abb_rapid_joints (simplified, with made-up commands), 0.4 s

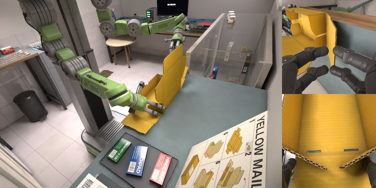R joints 11 7 49 38 85 -124 39, 566 -119 31, 1 67 -74, 100 -2 0, 126, tips 19 -77 146, 18 89 137, -18 69 147, -18 -69 147. L joints 31 1 70 28 102 -138 -52, 547 265 121, 20 -73 -66, 3 67 -74, 6, tips 19 13 142, 18 -8 141, -18 -8 141, -18 9 141. Torso joints 735. Base. Camera 895 -583 544, -48 63 -61, 83 54 -10
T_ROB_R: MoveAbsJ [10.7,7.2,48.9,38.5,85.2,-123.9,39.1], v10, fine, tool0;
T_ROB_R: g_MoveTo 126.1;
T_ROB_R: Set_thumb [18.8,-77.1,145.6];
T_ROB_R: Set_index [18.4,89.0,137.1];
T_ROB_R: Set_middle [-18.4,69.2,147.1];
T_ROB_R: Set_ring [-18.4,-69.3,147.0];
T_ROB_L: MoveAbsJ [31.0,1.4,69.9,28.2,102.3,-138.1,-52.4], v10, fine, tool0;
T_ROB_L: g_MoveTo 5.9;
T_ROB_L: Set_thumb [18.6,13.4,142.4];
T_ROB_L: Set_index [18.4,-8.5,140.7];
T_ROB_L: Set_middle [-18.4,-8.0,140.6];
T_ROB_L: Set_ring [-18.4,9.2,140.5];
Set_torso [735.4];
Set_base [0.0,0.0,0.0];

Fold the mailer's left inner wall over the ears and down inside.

T_ROB_R: MoveAbsJ [10.7,7.3,48.8,38.4,85.1,-123.8,39.1], v10, fine, tool0;
T_ROB_R: Set_thumb [18.7,-73.1,147.3];
T_ROB_R: Set_index [18.4,84.3,139.7];
T_ROB_R: Set_middle [-18.4,68.8,147.1];
T_ROB_R: Set_ring [-18.4,-69.4,146.9];
T_ROB_L: MoveAbsJ [30.8,1.6,69.5,28.3,101.9,-137.9,-52.6], v10, fine, tool0;
T_ROB_L: g_MoveTo 25.8;
T_ROB_L: Set_thumb [18.7,20.7,146.8];
T_ROB_L: Set_index [18.4,-21.1,146.6];
T_ROB_L: Set_middle [-18.4,-21.3,146.9];
T_ROB_L: Set_ring [-18.4,20.5,146.6];
Set_base [0.0,0.1,0.0];
